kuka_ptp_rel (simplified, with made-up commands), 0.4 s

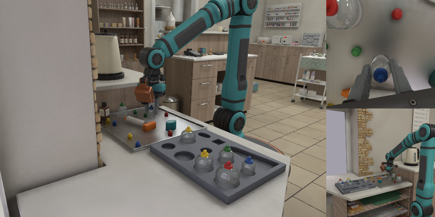R joints -9 -5 126 0 59 -39, 545 76 769, 0 0 -100, -74 67 0, 32. Camera 903 1016 1096, -38 -87 -30, -92 40 2

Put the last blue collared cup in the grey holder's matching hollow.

PTP_REL {A1 -8.21, A2 -0.93, A3 -3.87, A4 -0.01, A5 4.81, A6 8.21}
GRIP(0.9)
